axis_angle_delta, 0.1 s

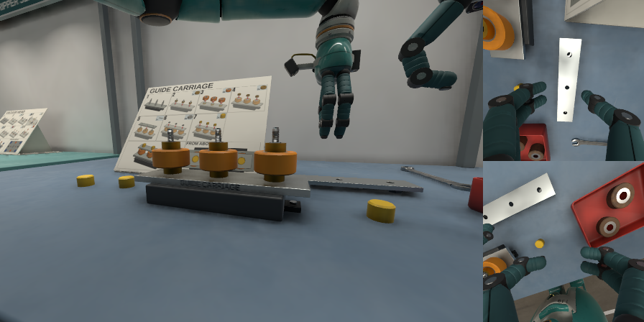R 425 -164 152, 0 -2 -100, -34 -94 2, 46, tips 0 -32 129, 12 31 131, -12 31 131. L 545 -40 113, -1 0 -100, 100 1 -1, 53, tips 0 36 145, 12 -34 146, -12 -34 146. Base. Camera 182 25 101, 95 27 -14, 28 -96 0

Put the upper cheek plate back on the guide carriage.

right position: 0.0 -5.0 0.0; rotation: 0.96 0.27 0.00 0.5; gripper: 4.7; thumb: 0.0 0.0 0.0; index: 0.0 0.0 0.0; middle: 0.0 0.1 0.0
left position: 0.9 -2.4 -3.9; rotation: -0.59 -0.80 -0.07 0.6; gripper: 5.7; thumb: 0.0 0.1 0.0; index: 0.0 -0.3 0.0; middle: 0.0 -0.3 0.0
